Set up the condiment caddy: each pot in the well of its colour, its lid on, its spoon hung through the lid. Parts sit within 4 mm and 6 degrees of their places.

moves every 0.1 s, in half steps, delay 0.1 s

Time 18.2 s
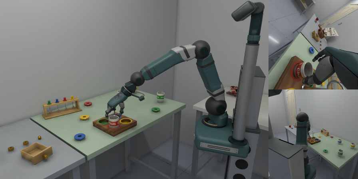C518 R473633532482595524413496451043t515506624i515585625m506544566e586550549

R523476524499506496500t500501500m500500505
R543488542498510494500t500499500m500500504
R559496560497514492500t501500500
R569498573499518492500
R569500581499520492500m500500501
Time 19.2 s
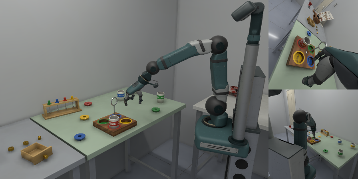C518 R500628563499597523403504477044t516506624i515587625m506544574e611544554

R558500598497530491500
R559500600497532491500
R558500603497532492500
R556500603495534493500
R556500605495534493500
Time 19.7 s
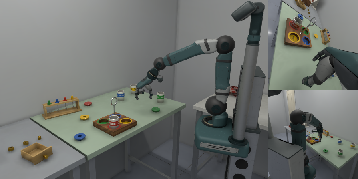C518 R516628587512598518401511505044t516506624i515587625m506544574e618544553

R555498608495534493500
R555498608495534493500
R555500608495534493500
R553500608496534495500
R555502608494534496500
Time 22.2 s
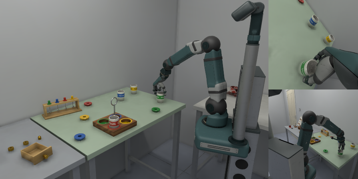C518 R547644644525597494426523563038t516510624i515582625m506544574e605546568

Rt500504500i500495500
R500500500t500501500i500498500
Rt500506500i500494500m500500498
Rt500510499i501490499m500500497
Rm500500497
Rt500512499i501489499m500500497
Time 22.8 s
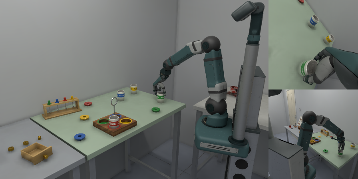C518 R547644643525597494426523563034t516512624i515578626m506544572e605546568

Rm500500497
R497490499i501489498m500500497
R493480492500498500500m500500497
R477480476500492500500
R458482460500484500500m500500497
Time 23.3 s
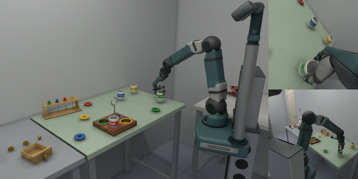C518 R546641642525597495425523562033t515513624i515578625m506544567e606546567

R439484443500478500500
R427486431500476500500m500500497
R420488424500474500500
R418488423500474500500
R417488421498474501500t501511499m500501499
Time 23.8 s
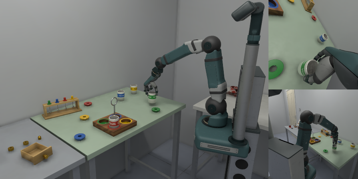C518 R528637626526597501413523544033t515513624i515578625m506544564e604546564

R416488419498474501500
R418490419500474500500
R418490419500476500500
R418490419498476501500
R418488419499478503500
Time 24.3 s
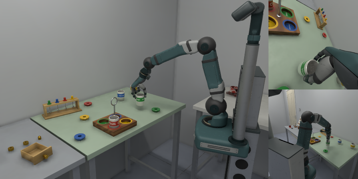C518 R507634606526596506405524522034t516513624i515578625m506545563e598547563

R420488418499478503500
R420490418500478500500
R419490416500478500500
R421490416498480501500
R424490417499482503500
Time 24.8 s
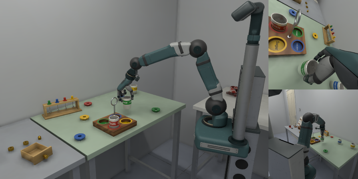C518 R486631585524596512403524501034t516513624i515578625m506545563e586550562

R426492416499482503500
R427494415500482500500
R429496415500482500500
R433500418501484502500
R441502423499486503500
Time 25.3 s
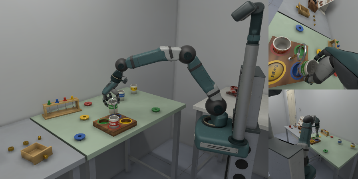C518 R466630564521596515404524485034t516513624i515578625m506545563e571557558

R451508435498490501500
R463514445500492500500
R478516461501494502500
R490514478501496502500
R497506491
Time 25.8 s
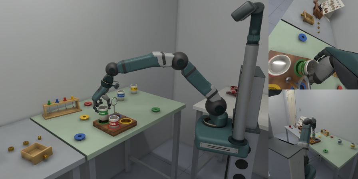C518 R456633549520597517406523477034t516513624i515578625m506545563e560565553

R499502496
hold
hold
R503508501501500502500
R505518502501498502500
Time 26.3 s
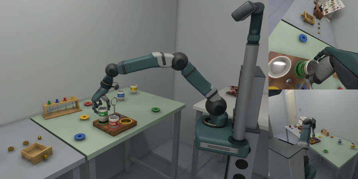C518 R455634549519597517406523476034t516513624i515578625m506545563e560566552

R505526502501498502500
R503528501
R500522500
R500514500
hold
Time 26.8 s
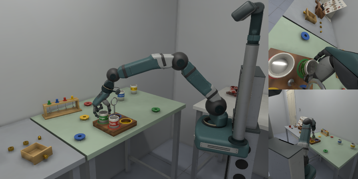C518 R456640549518597518406522475034t516513624i515578625m506545563e560565552

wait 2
Rt500506500i500494500
R500498500t500499500i500499500
R500496500t500498500i500502500
R500492500t500496500i500504500
R500474500t500495500i500506500m500499503
R501460502m500499507
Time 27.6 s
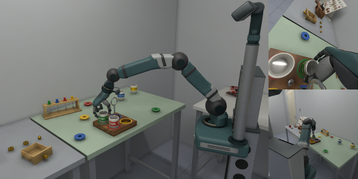C518 R456640549518597518406522475038t515510625i515581625m506545563e560565552

R501458504t500499500m500498507
R502462512500502500500t500499500i500502500m500500506
R509476531499506503500i500502500m500500505
R516488552500510506500
R525494576501512508500
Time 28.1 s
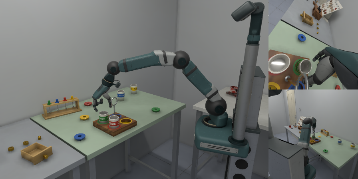C518 R457630552517597517405521477044t515506625i515587625m506543572e562563553

R529496594501516510500
R532496603501520510500
R534496609501520510500
R533498609503520509500
R533498611503520509500
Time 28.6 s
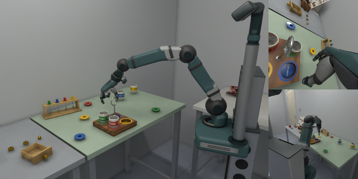C518 R464629576511598516401512493044t515506625i515587625m506543574e572556560

R533498611503520509500
R535496611503520509500
R535498611503520509500
R535498611504520511500
R536498613506520511500
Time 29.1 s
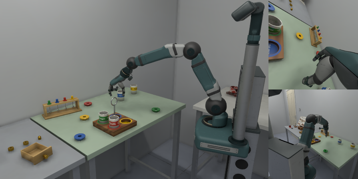C518 R473629605505598517401503512044t515506625i515587625m506543574e580554567

R535496611505520509500
R533496611505520509500
R535496611505520509500
R535496611507520508500
R535496611508518510500
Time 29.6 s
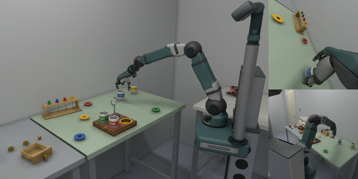C518 R481628634500598520405493531044t515506625i515587625m506543574e583554574

R534496609507518508500
R537498610507518508500
R534498609507518508500
R534500609507518508500
R534504607508516506500
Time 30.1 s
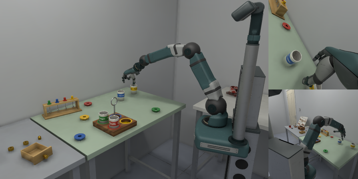C518 R490627664496596527413484546044t515506625i515587625m506543574e583557583

R533508599508514506500
R528512584506512504500
R523516564503510503500
R515518543503506501500
R509516524
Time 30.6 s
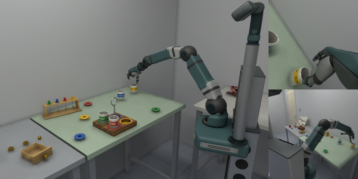C518 R497630688496595532420478556044t515506625i515587625m506543574e581563594

R504510511
hold
R502500499500500500500
hold
hold
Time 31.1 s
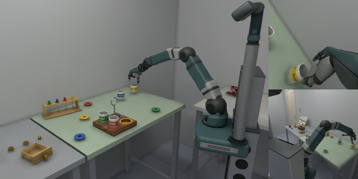C518 R498632691496595532421477557044t515506625i515587625m506543574e580564596

hold
R500510500
R502524499
R502536499
R500538500
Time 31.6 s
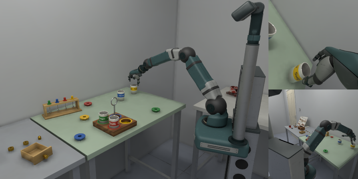C518 R499635691496595532421477557044t515506625i515587625m506543574e580565596

R500538500
R500532500t500504500i500495500
R500520500
R500510500t500504500i500495500
Rt500503500i500495500
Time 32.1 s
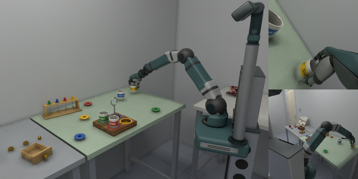C518 R499643691496595532421477557039t515509625i515583625m506543574e579567598

Rt500503500i500495500
Rt500503500i500495500
Rt500499500i500499500
Rt500503500i500496500
Rt501508499i501492499m500500497
Rt501511499i501490499
Rm500500497
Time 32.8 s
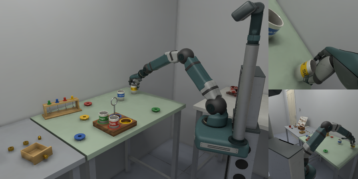C518 R499644691496595532421477557034t515512624i515578625m506543573e579567598

R500498500t500512499i501489498m500500497
R501490497m500500497
R500480489m500500497
R499480468500498500500m500500497
R499482443500494500500
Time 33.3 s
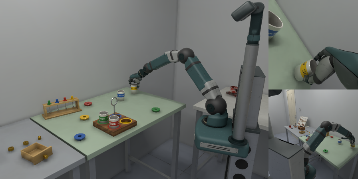C518 R499642690496595532421477557033t515512624i515577625m506543568e579566597

R500486417500492500500t501512499i501490499m500500497
R501486402500490500500
R500488394500488500500
R500490392499486498500m500501498
R500492392499486498500
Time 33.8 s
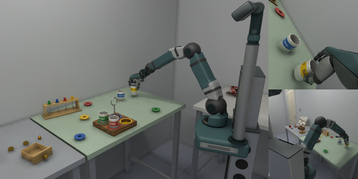C518 R499638665492594532416476549033t515512624i516577625m506544564e587554581

R500492392497486499500
R499492390498484501500
R499492390500484500500
R497492391499482498500
R497490391497482499500
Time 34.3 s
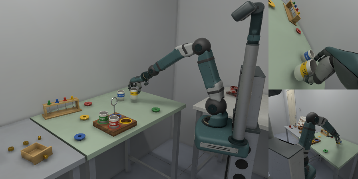C518 R499636639488594531410476537034t515512624i516577625m506545563e594549570

R497490391497482499500
R497492389500480500500
R493492390500478500500
R493492390497478499500
R490492389497478499500
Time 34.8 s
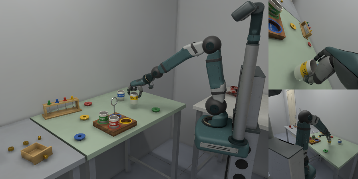C518 R499634610483594529405477520034t515512624i516577625m506545563e604545559

R490490387500476500500
R488492388500474500500
R486492388497474499500
R481494388497474499500
R479494388498474501500
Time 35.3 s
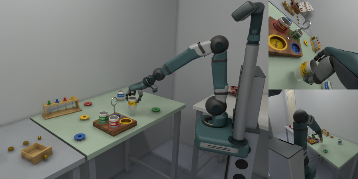C518 R497632582478594524403478499034t515512624i516577625m506545563e611544555

R477496394498476501500
R475498401498478501500
R474504414500480500500
R476508432500484500500
R481510454498490501500
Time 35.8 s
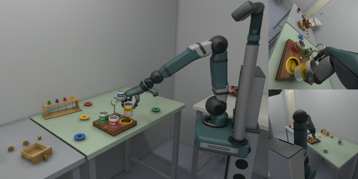C518 R491632556473594519405478478034t515512624i516577625m506545563e609545554

R488510472
R493506486
R498502494500498500500
hold
R500498500
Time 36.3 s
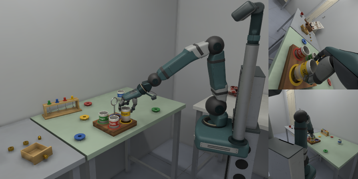C518 R488634549472595517406477474034t515512624i516577625m506545563e605545553

R500500500
R501508502499500498500
R501518502501500497500
R499526503501500497500
R498528501
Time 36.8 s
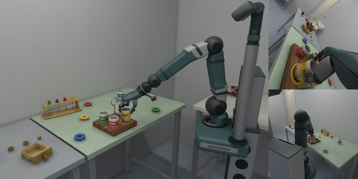C518 R488636549473595518406479473034t515512624i516577625m506545563e604545553

R500522500
R502514499
hold
R500502500
hold
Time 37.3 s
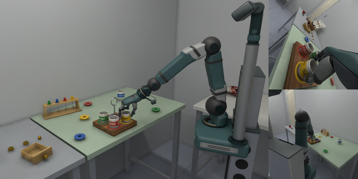C518 R488641550474595518406479474034t515512624i516577625m506545563e600546553

hold
Rt501509499i500492499
R500498500t500503500i500497500
R500496500t500499500i500501500
R500490500t500497500i501503500
R500476500t500495500i500505500
